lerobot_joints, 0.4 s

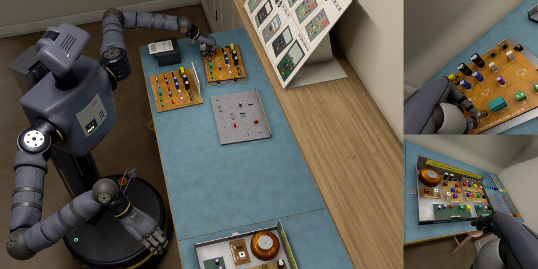R joints 69 57 -47 113 -119 92 -136, 544 -277 224, 0 0 -100, 100 0 0, 96, tips 15 -12 123, 21 106 124, 4 106 125, -13 107 122, -28 104 102. L joints 96 133 -108 100 74 -42 15, 192 714 43, 0 0 -100, -74 -68 0, 0, tips 15 -39 124, 17 -53 126, 7 -44 74, -10 -41 66, -22 -39 60. Torso joints 634. Base. Camera 1069 -729 1486, -35 53 -77, 87 50 -6
{"right_j1.pos": 68.7, "right_j2.pos": 57.5, "right_j3.pos": -46.9, "right_j4.pos": 113.4, "right_j5.pos": -119.1, "right_j6.pos": 91.7, "right_j7.pos": -135.9, "right_grip.pos": 100, "right_thumb_x.pos": 15.0, "right_thumb_y.pos": -12.0, "right_thumb_z.pos": 123.1, "right_index_x.pos": 21.1, "right_index_y.pos": 105.6, "right_index_z.pos": 124.2, "right_middle_x.pos": 4.0, "right_middle_y.pos": 106.3, "right_middle_z.pos": 125.3, "right_ring_x.pos": -12.5, "right_ring_y.pos": 106.7, "right_ring_z.pos": 121.6, "right_little_x.pos": -28.1, "right_little_y.pos": 104.4, "right_little_z.pos": 102.2, "left_j1.pos": 95.6, "left_j2.pos": 133.2, "left_j3.pos": -107.5, "left_j4.pos": 99.9, "left_j5.pos": 74.4, "left_j6.pos": -41.6, "left_j7.pos": 15.5, "left_grip.pos": 0, "left_thumb_x.pos": 15.1, "left_thumb_y.pos": -38.8, "left_thumb_z.pos": 124.0, "left_index_x.pos": 16.7, "left_index_y.pos": -53.0, "left_index_z.pos": 125.7, "left_middle_x.pos": 6.6, "left_middle_y.pos": -43.6, "left_middle_z.pos": 74.2, "left_ring_x.pos": -9.8, "left_ring_y.pos": -40.5, "left_ring_z.pos": 66.2, "left_little_x.pos": -21.6, "left_little_y.pos": -39.1, "left_little_z.pos": 59.8, "t1.pos": 634.3, "forward.pos": 0.0, "left.pos": 0.0, "turn_left.pos": 0.0}

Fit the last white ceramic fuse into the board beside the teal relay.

{"right_j1.pos": 68.7, "right_j2.pos": 57.4, "right_j3.pos": -47.0, "right_j4.pos": 113.4, "right_j5.pos": -119.1, "right_j6.pos": 91.8, "right_j7.pos": -135.9, "right_grip.pos": 100, "right_thumb_x.pos": 14.9, "right_thumb_y.pos": -12.0, "right_thumb_z.pos": 123.1, "right_index_x.pos": 21.1, "right_index_y.pos": 105.6, "right_index_z.pos": 124.3, "right_middle_x.pos": 3.9, "right_middle_y.pos": 106.3, "right_middle_z.pos": 125.3, "right_ring_x.pos": -12.6, "right_ring_y.pos": 106.7, "right_ring_z.pos": 121.6, "right_little_x.pos": -28.2, "right_little_y.pos": 104.3, "right_little_z.pos": 102.2, "left_j1.pos": 96.1, "left_j2.pos": 132.8, "left_j3.pos": -109.4, "left_j4.pos": 99.2, "left_j5.pos": 73.8, "left_j6.pos": -40.2, "left_j7.pos": 15.7, "left_grip.pos": 0, "left_thumb_x.pos": 16.0, "left_thumb_y.pos": -50.0, "left_thumb_z.pos": 121.1, "left_index_x.pos": 18.3, "left_index_y.pos": -41.3, "left_index_z.pos": 121.9, "left_middle_x.pos": 6.6, "left_middle_y.pos": -43.7, "left_middle_z.pos": 72.2, "left_ring_x.pos": -9.8, "left_ring_y.pos": -40.5, "left_ring_z.pos": 64.2, "left_little_x.pos": -20.6, "left_little_y.pos": -39.1, "left_little_z.pos": 57.8, "t1.pos": 634.3, "forward.pos": 0.0, "left.pos": 0.0, "turn_left.pos": 0.0}
